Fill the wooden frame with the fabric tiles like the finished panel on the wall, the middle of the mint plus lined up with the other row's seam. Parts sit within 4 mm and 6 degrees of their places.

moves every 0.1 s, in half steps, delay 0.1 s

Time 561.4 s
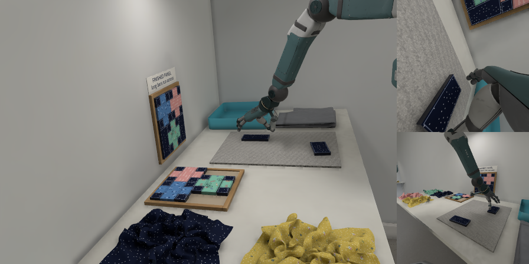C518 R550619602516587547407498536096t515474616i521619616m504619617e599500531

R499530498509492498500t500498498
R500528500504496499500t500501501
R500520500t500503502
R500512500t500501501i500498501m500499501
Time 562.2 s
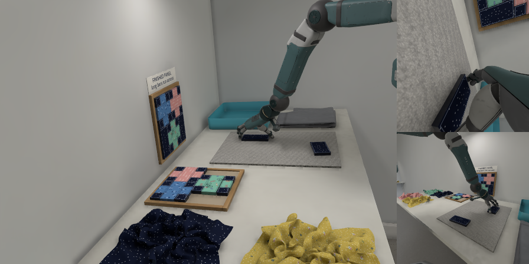C518 R550626602515584552405498531096t515476616i521615618m504617619e599506531

Rm500495503
hold
Rt500503502m500499501
Rt500499499i500497501
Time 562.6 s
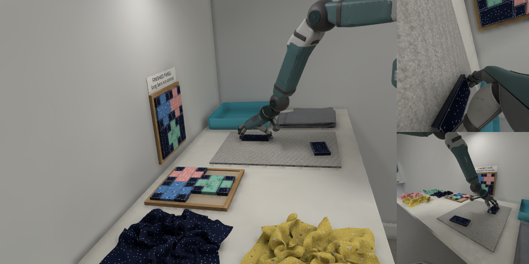C518 R550626602515584552405498531096t515480619i521612621m504612622e599506531

Rt500501500i500495502
hold
Rt500504501m500499500
R500500500497502500500i500496502m500498501
R500500500494506502500
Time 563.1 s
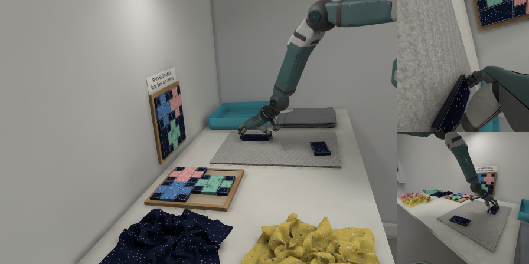C518 R550626601515585551405498532096t515481619i521611622m504611623e599506531

R500500503488510505500
R501500504483514505500
R500498506478520509500
R502498506477524510500
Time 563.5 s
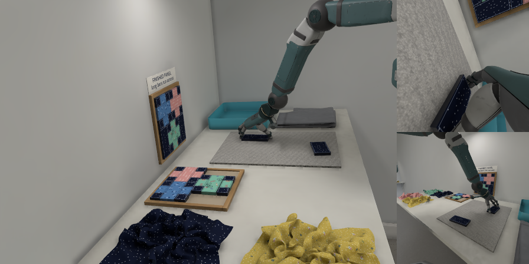C518 R550626601516590540409498541096t515481619i521611622m504610623e599505531

R502500506475528511500
R502500506477528513500
R501500504478530514500
R501500504478530514500
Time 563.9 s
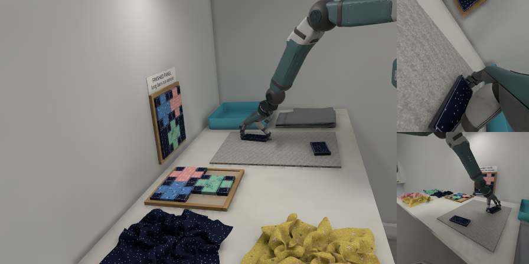C518 R550626602513597521420498559096t515481619i521611622m504611623e600506532

R503498503481530514500
R503498503482530516500
R503500503485530516500
R503500503488528516500
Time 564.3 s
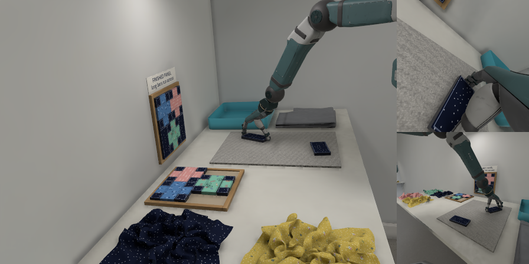C518 R550626602505600506435499576096t515481619i521611622m504611623e601506533

R504500502491524514500
R503500500494518511500
R501500502495512507500
R500500500497508505500
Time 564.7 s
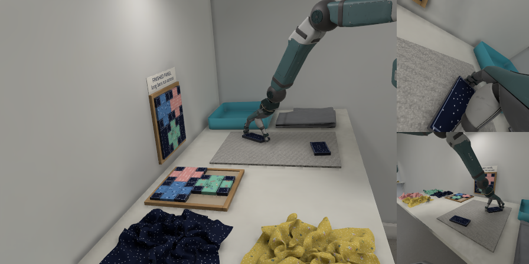C518 R550626602497600501446498584096t515481619i521611622m504611623e602506533

hold
hold
hold
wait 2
R500494500
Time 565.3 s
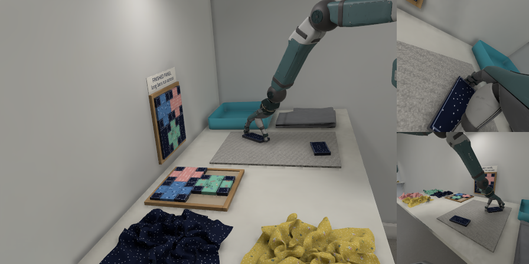C518 R550626602496600500447498585096t515481619i521611622m504611623e602506533

R500484500
R496472493
R491460478500498500500t501503501i500497501m501498500
R482462455500494500500
